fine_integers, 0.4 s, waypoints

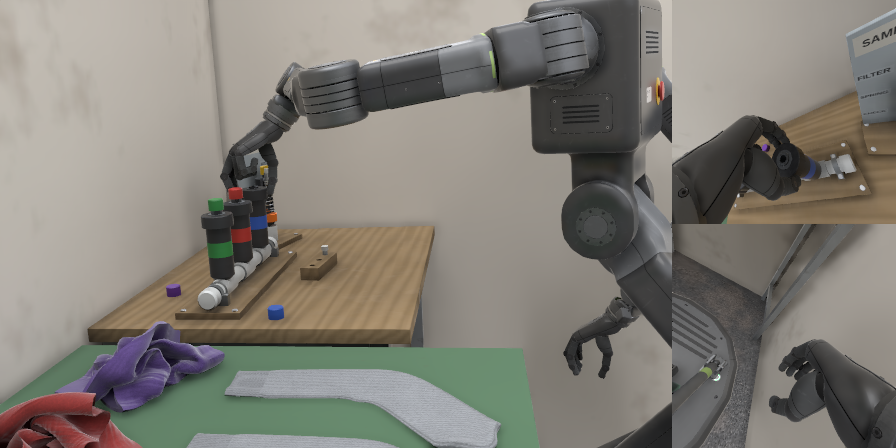R 59 -280 477, 0 0 -100, 100 0 0, 40, tips 15 20 124, 21 74 126, 4 75 125, -12 75 122, -28 77 109. L 602 199 961, 0 0 -100, -82 -57 0, 47, tips 16 -15 124, 24 -77 125, 6 -78 125, -10 -41 64, -21 -39 58. Base. Camera -282 1353 1180, 51 -84 -20, -86 -51 -6
5927,-28014,47703,22197,22204,57,3961,1498,1982,12440,2099,7435,12559,406,7451,12531,-1243,7490,12175,-2766,7693,10923,60189,19881,96099,-27840,14554,58,4702,1634,-1513,12424,2360,-7679,12508,616,-7751,12489,-961,-4071,6382,-2097,-3901,5788,0,0,0

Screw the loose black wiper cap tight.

5920,-28021,47709,22206,22211,53,3972,1508,1952,12445,2096,7452,12561,406,7446,12535,-1245,7473,12172,-2759,7679,10923,60171,19852,96133,-19007,25040,9,3136,1634,-3813,12024,2260,-6579,12408,616,-6651,12289,-961,-4071,6082,-1983,-3902,5417,4,-5,3
